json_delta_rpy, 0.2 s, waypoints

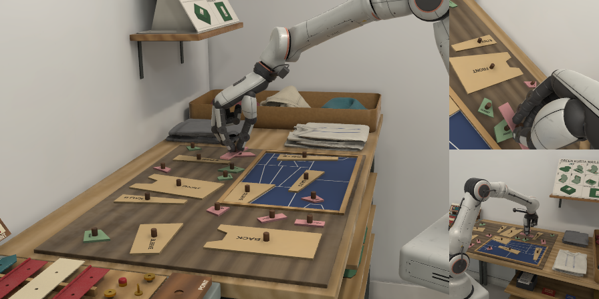R 691 112 81, 1 1 -100, 74 67 1, 2, tips 21 54 177, 33 77 178, 9 77 178, -14 58 89, -30 57 80. Base. Camera -323 1276 503, 65 -71 -27, -75 -66 -3

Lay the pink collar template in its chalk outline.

{"arm": {"position": {"x": -1.2, "y": -60.3, "z": -4.1}, "rotation": {"roll": -0.3, "pitch": 0.5, "yaw": 0.8}, "grip": 0.00, "thumb": {"thumb_x": 0.1, "thumb_y": 2.1, "thumb_z": -0.6}, "index": {"index_x": 0.3, "index_y": -1.5, "index_z": 0.0}, "middle": {"middle_x": 0.0, "middle_y": -1.0, "middle_z": -0.5}, "ring": {"ring_x": -0.2, "ring_y": -0.8, "ring_z": 0.6}, "little": {"little_x": 0.5, "little_y": 0.0, "little_z": 0.0}}, "base": {"forward": 0.0, "left": 0.6, "turn_left": 0.0}}
